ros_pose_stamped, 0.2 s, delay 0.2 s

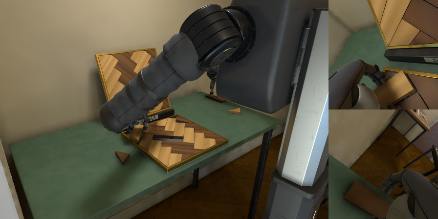R 570 -550 838, 0 0 -100, -8 -100 0, 51, tips 15 13 124, 24 80 125, 6 80 125, -10 40 66, -21 39 59. L 506 110 844, 0 0 -100, -77 -64 0, 39, tips 15 -19 124, 23 -73 125, 7 -74 125, -10 -43 56, -22 -41 51. Base. Camera -254 657 1339, 67 -63 -39, -68 -73 1
right_pose: {position: {x: 0.5701, y: -0.5505, z: 0.8383}, orientation: {x: -0.999, y: 0.038, z: 0.000, w: 0.002}}
right_gripper: {position: 0.0514}
right_thumb: {thumb_x: 0.0152, thumb_y: 0.0135, thumb_z: 0.1244}
right_index: {index_x: 0.0237, index_y: 0.0797, index_z: 0.1254}
right_middle: {middle_x: 0.0064, middle_y: 0.0801, middle_z: 0.1255}
right_ring: {ring_x: -0.0100, ring_y: 0.0401, ring_z: 0.0660}
right_little: {little_x: -0.0214, little_y: 0.0391, little_z: 0.0594}
left_pose: {position: {x: 0.5059, y: 0.1101, z: 0.8443}, orientation: {x: -0.906, y: 0.423, z: 0.003, w: 0.001}}
left_gripper: {position: 0.0392}
left_thumb: {thumb_x: 0.0146, thumb_y: -0.0193, thumb_z: 0.1241}
left_index: {index_x: 0.0234, index_y: -0.0734, index_z: 0.1251}
left_middle: {middle_x: 0.0065, middle_y: -0.0736, middle_z: 0.1253}
left_ring: {ring_x: -0.0100, ring_y: -0.0432, ring_z: 0.0558}
left_little: {little_x: -0.0217, little_y: -0.0414, little_z: 0.0511}
base: {forward: 0.0000, left: 0.0000, turn_left: 0.000}

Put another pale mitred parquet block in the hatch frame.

right_pose: {position: {x: 0.5699, y: -0.5502, z: 0.8385}, orientation: {x: -0.999, y: 0.038, z: 0.000, w: 0.002}}
right_gripper: {position: 0.0516}
right_thumb: {thumb_x: 0.0154, thumb_y: 0.0135, thumb_z: 0.1244}
right_index: {index_x: 0.0237, index_y: 0.0798, index_z: 0.1254}
right_middle: {middle_x: 0.0063, middle_y: 0.0798, middle_z: 0.1255}
right_ring: {ring_x: -0.0100, ring_y: 0.0402, ring_z: 0.0658}
right_little: {little_x: -0.0210, little_y: 0.0391, little_z: 0.0596}
left_pose: {position: {x: 0.5056, y: 0.1098, z: 0.8372}, orientation: {x: -0.906, y: 0.423, z: 0.008, w: 0.003}}
left_gripper: {position: 0.0245}
left_thumb: {thumb_x: 0.0151, thumb_y: -0.0322, thumb_z: 0.1216}
left_index: {index_x: 0.0227, index_y: -0.0662, index_z: 0.1240}
left_middle: {middle_x: 0.0063, middle_y: -0.0667, middle_z: 0.1237}
left_ring: {ring_x: -0.0103, ring_y: -0.0426, ring_z: 0.0560}
left_little: {little_x: -0.0210, little_y: -0.0406, little_z: 0.0519}
base: {forward: 0.0001, left: 0.0000, turn_left: 0.000}
